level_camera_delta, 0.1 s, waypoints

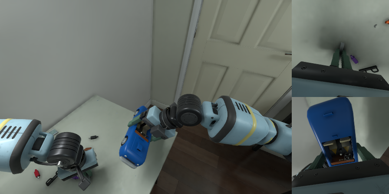R -19 426 276, -68 72 12, 69 69 -22, 90. L -227 561 175, -1 100 1, -90 0 -44, 9. Base. Head 0 42. Camera 574, 0 67 74, 100 0 0

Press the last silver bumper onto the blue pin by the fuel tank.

R482499461569438485490 L512397526495531470491 B500500500 E498500
